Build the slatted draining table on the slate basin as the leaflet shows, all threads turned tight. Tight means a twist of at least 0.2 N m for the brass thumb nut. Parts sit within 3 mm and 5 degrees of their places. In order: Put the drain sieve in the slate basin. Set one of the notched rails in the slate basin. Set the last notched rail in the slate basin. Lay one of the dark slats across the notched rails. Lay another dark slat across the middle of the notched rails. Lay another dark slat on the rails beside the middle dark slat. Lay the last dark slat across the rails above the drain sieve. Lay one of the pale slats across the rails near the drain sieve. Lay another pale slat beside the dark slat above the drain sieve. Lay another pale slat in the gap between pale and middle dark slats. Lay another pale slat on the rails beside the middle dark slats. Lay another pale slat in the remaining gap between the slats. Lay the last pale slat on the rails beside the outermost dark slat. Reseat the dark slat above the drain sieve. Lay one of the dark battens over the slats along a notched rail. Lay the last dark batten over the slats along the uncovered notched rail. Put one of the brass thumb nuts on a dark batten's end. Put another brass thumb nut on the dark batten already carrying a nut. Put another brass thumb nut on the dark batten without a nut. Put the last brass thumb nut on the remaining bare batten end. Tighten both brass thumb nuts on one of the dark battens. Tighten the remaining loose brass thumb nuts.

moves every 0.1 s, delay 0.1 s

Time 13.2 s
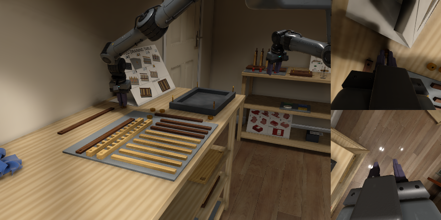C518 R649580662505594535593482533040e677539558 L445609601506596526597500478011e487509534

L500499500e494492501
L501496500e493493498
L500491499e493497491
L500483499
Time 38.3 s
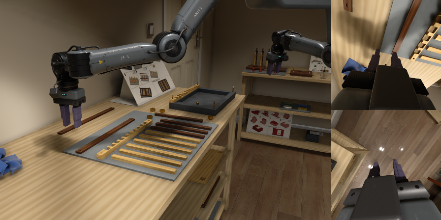C518 R649580662505594535593482533040e677539558 L419591484501600500595500468034e502524493

hold
hold
B498496499
B494486496
B488473491
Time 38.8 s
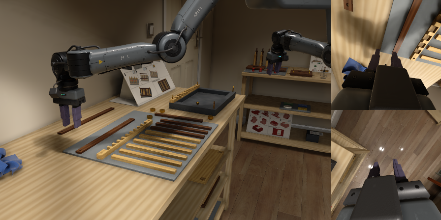C518 R650580662505594535593483533040e678539558 L419591484500600500595500468034e503524493

B482462487
B478453484
B476448483
B476447483
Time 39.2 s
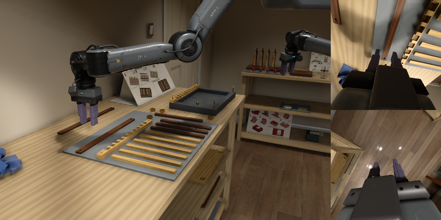C518 R672580660507594535594482530040e696539555 L435591491500600500593500465034e518524497

B477450484
B479456486
B484466489
B490478492
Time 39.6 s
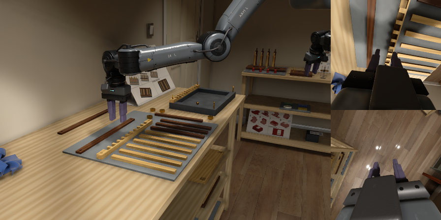C518 R703580657508594534595482525040e721539551 L459592500501600500592500460034e541524502

B496491496
hold
hold
hold
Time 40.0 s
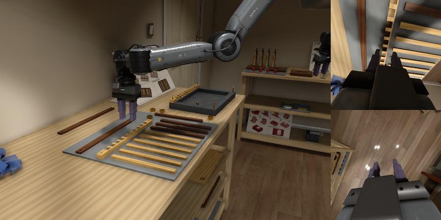C518 R711580656509594534596483524040e728539549 L464591502500600500591500459034e548524503

hold
hold
hold
L500504500
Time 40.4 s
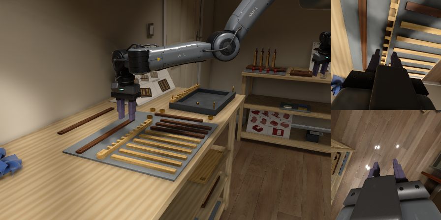C518 R711580656509594534596482524040e728539550 L464591502500600500591500459034e547524503

L501510500
L501516500
L501521500
L501524500
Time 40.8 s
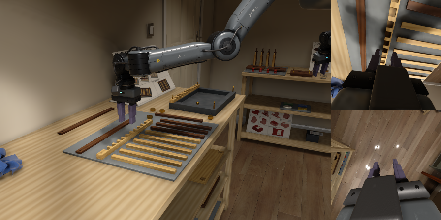C518 R711580656509594534596482524040e728539550 L464596502501600500591499459034e547524501

L501524499
L501521499
L500519500
L500514500
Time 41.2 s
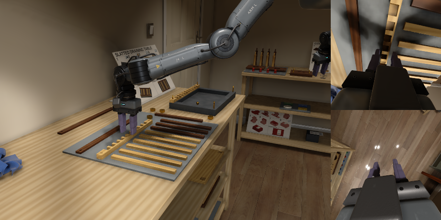C518 R711580656509594534596482524040e728539550 L465606502501600500591499459034e546522499

L500508500
L500504500
hold
L500500500
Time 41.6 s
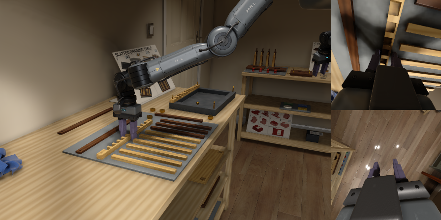C518 R711580656509594534596482524040e728539550 L465610502500600500591500459034e544521499

hold
L500500500500500500466
L500500500
hold
hold
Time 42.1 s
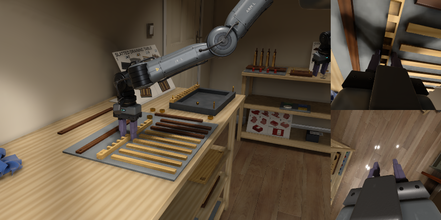C518 R711580656509594534596482524040e728539550 L465610502500600500591500459033e544521499

hold
hold
hold
Le505505505
Le509509510
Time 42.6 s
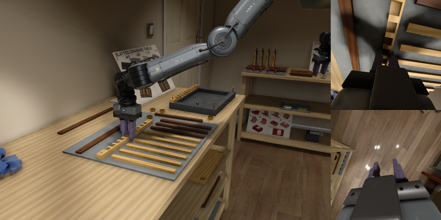C518 R711580656509594534596482524040e728539550 L465610502500600500591500459021e545521499

Le510510512
Le509508512
Le507507512
Le506505512
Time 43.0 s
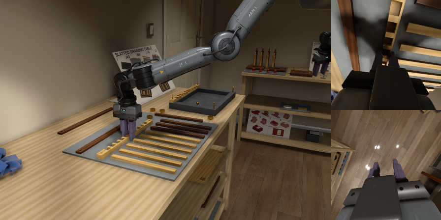C518 R711580656509594534596482523040e728539550 L465610502500600500591500459021e548525503

L500498500
L500493500
L499485499
L499477500
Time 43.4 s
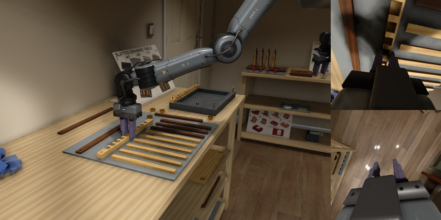C518 R711580656509594534596482523040e728538550 L465609502500600500591500459021e550527506

L502468503
L505460505
L513465512
L522476521
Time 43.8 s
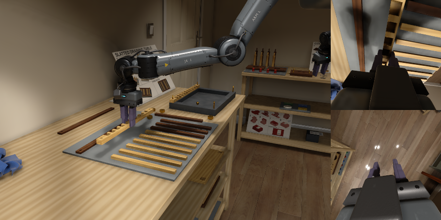C518 R711580656509594534596482523040e728538550 L466595503500600500591500459021e555530509

L531488530
L536496535
L537500536
L537500536500501499500
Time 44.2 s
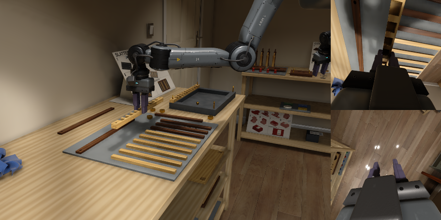C518 R711580656509594534596482523040e728538550 L478588515500600500591500459021e568536516

L537500535
L537501535
L537501536e533506501
L537500536500501500500
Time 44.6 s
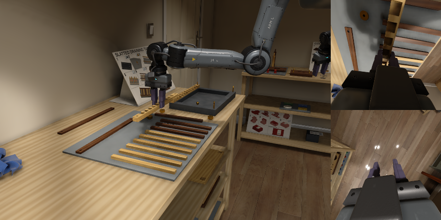C518 R711580656509594534596482523040e728538550 L494588531500600500591500458021e583539521

L537500535
L537500535
L537500536
L537500536501501500500
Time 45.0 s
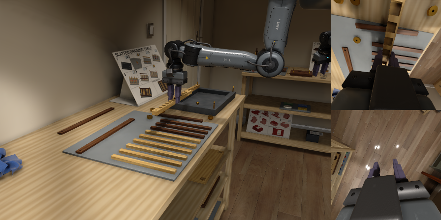C518 R711580656509594534596482523040e728539550 L510588547500600499590500457021e595541519

L537500535
L536500535
L536500535
L536499535501501500500
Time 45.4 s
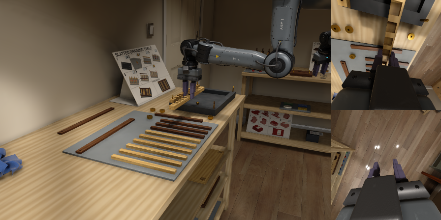C518 R711580656509594534596482523040e728539550 L527588564500600500590500457021e602540515

L537500536502501501500
L536500536503501501500
L536500536
L536499536502500500500
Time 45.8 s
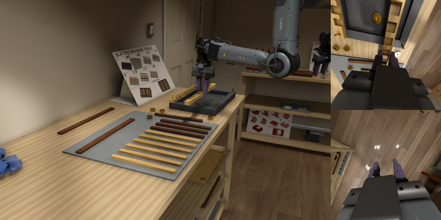C518 R711580656509594534596482523040e728539550 L543588580498600502590503456021e603540511

L536499536
L537500536501501499500
L537500536
L536500535
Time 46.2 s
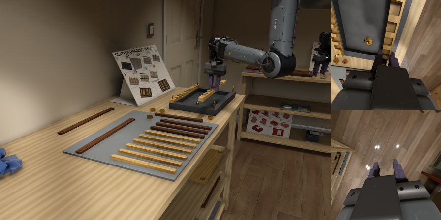C518 R711580656509594534596482523040e728539550 L559588596498600504589503455021e599541513

L531502529500501499500
L525506523498501498500
L516509515497500499500
L507509507498500499500
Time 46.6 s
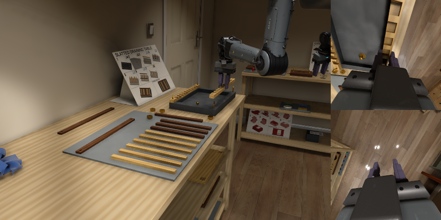C518 R711580656509594534596482523040e728539550 L572589609500600502589501454021e596541521

L501507500
L500503499
hold
hold
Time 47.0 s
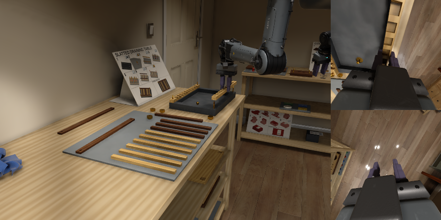C518 R711580656509594534596482524040e728539550 L574592611501600500589500454021e596540523

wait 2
L500501501
L499502501500499500500
L499502501
L499503500
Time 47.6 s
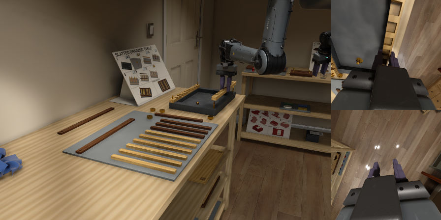C518 R711580656509594534596482523040e728539550 L574593611501600500589500455021e595540523

L500504500500501500500
L500505500
L500505500
L500505500
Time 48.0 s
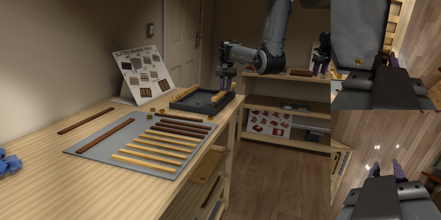C518 R711580656509594534596482523040e728539550 L574595611501600500589500454021e595540523

L500506500
L500506500
L500505500
L500505500
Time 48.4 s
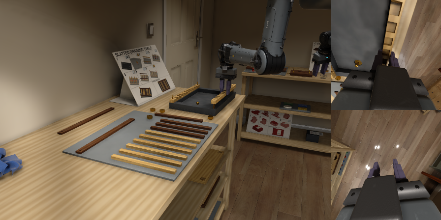C518 R711580656509594534596482523040e728539550 L574597611501600500589500454021e595540523

L500506500499500501500
L500506500
L500505500
L501505500
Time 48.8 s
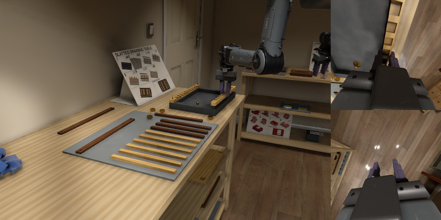C518 R711580656509594534596482523040e728539550 L574600611500600500589500454021e594540523

L501505500
L500505500
L500505500
L500505500
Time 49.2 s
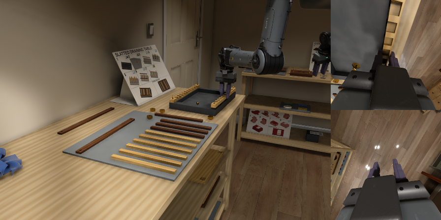C518 R711580656509594534596482524040e728539550 L574602611500600500589500455021e594540523

L500504500
hold
hold
L500500500500500500510
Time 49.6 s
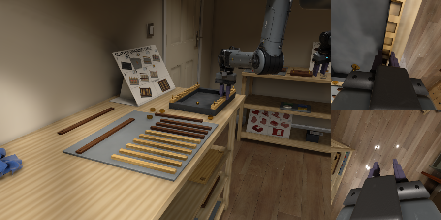C518 R711580656509594534596482524040e728539550 L574604611500600500589500454021e594540523

hold
hold
hold
hold
L500497500
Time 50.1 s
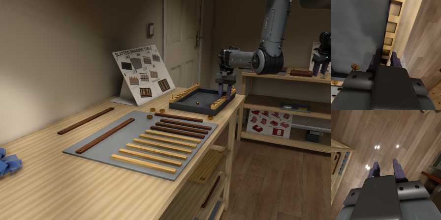C518 R711580656509594534596482524040e728539550 L574604611500600500589500454031e594540523

L500492499
L499484499500499500500
L497478497500497500500
L491477491500490500500
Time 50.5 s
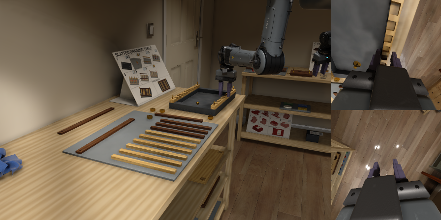C518 R711580656509594534596482524040e728539550 L574599611500600500590500455031e594540523

L483479484500483500500
L477487478500478500500
L473496475499474500500
L472500473499472500500
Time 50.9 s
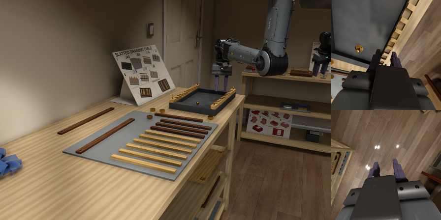C518 R711580656509594534596482524040e728539550 L566591603500600500598500482031e596541518

L471500473500472500500
L472500473500472500500
L472500473500472500500
L471500473500472500500
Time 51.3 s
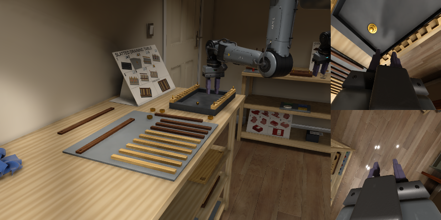C518 R711580656509594534596482524040e728539550 L553591591500600500597500525031e597541512

L471501473499472500500
L472500474499473500500
L472500474500473501500
L472500473500472501500e496499495
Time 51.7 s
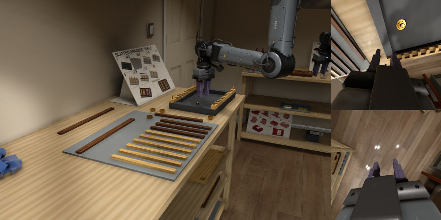C518 R711580656509594534596482524040e728539550 L541591579501600500578499563031e598540509

L471500472500472500500e494499497
L468500470500474500500e495500500
L467500468499478500500e495500502
L470503471499486500500
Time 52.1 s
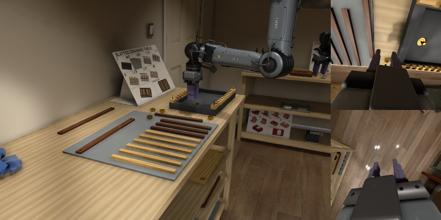C518 R711580656509594534596482524040e728539550 L528591565501600501546499589031e596540508

L474508476500494501500
L483517484
L492523491499500500500
L497520497
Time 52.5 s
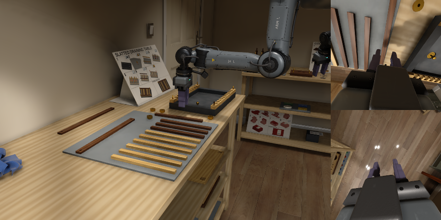C518 R711580656509594534596482524040e728538550 L518597556500600501537499593031e596540512

L499513500
L500507500
hold
hold
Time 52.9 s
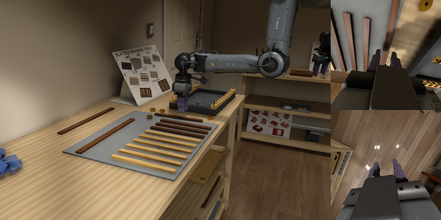C518 R711580656509594534596482524040e728538550 L518602555500600500538500593031e596540514

L500504500
L500510500
L501515500
L500517501
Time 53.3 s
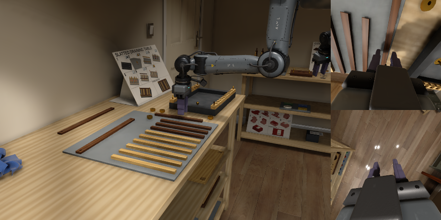C518 R711580656509594534596482523040e728538550 L518605555500600500538500593031e597540515

L500514501
L500509500
L500504500
hold
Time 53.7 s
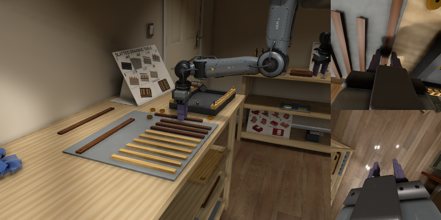C518 R711580656509594534596482524040e728538550 L518610556500600500538500593031e597540517

L500500500
hold
hold
hold
L500500500500500500481
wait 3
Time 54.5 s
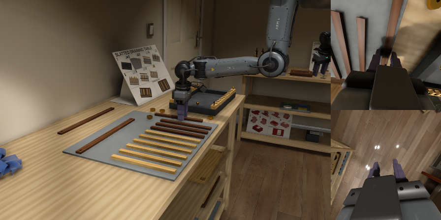C518 R711580656509594534596482524040e728538550 L518610556500600500538500593031e597540517

hold
hold
L500497500
L500493500500500500495
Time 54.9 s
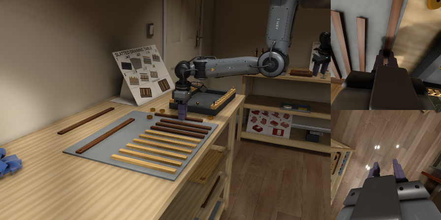C518 R711580656509594534596482523040e728538550 L518610556500600500538500593016e597540517

L500486500
L499477500
L501469504
L505464510501500501500
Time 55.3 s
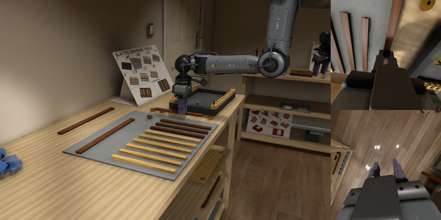C518 R711580656509594534596482524040e728538550 L518602556500600500538500593016e597540515

L512469521
L519481533500501500500
L523492542
L525497545501501499500
